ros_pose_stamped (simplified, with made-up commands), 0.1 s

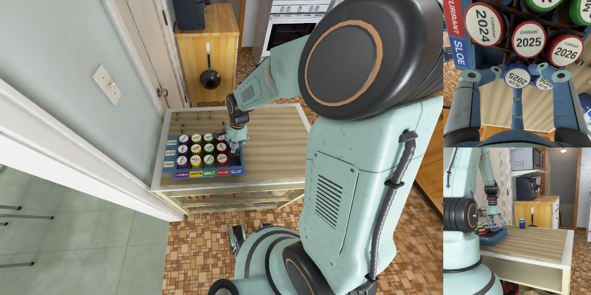R 410 119 104, 0 0 -100, 96 -27 0, 41, tips 0 -28 146, 25 15 146, -24 15 146. Base. Head -4 58. Camera 42 205 684, 53 -4 -85, -7 -100 0
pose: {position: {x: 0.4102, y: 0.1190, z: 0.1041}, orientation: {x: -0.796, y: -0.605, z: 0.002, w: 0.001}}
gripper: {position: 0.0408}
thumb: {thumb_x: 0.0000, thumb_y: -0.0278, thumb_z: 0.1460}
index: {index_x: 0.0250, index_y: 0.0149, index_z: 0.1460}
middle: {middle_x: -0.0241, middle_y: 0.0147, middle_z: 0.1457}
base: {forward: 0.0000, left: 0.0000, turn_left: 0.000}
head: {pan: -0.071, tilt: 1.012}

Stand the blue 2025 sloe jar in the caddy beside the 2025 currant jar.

pose: {position: {x: 0.4103, y: 0.1190, z: 0.0959}, orientation: {x: -0.796, y: -0.605, z: 0.001, w: 0.001}}
gripper: {position: 0.0259}
thumb: {thumb_x: 0.0000, thumb_y: -0.0075, thumb_z: 0.1374}
index: {index_x: -0.0018, index_y: 0.0006, index_z: 0.1320}
middle: {middle_x: 0.0019, middle_y: 0.0016, middle_z: 0.1326}
head: {pan: -0.073, tilt: 1.010}
